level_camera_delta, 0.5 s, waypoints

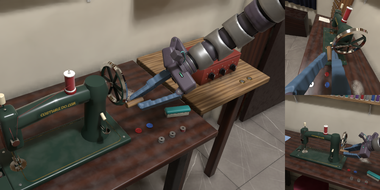R 35 626 758, -79 54 -29, -55 -40 74, 19. Camera 1553, 6 62 78, 100 -9 0

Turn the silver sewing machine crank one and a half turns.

R486401517499500502492
